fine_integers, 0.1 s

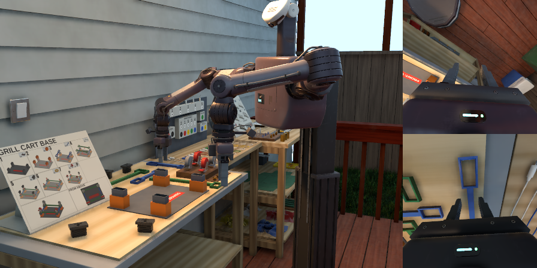R 397 -622 45, 0 1 -100, -68 -73 0, 40. L 438 303 196, 0 0 -100, 25 97 0, 52. Base. Camera 913 1465 564, -32 -93 -18, -94 33 0
39722,-62209,4508,-29176,11488,34,4035,43810,30256,19598,4031,31139,6,5240,0,0,0

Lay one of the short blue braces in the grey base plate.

39691,-62122,4547,-29175,11500,38,4035,43811,30266,19595,4032,31147,-15,5240,9,4,3
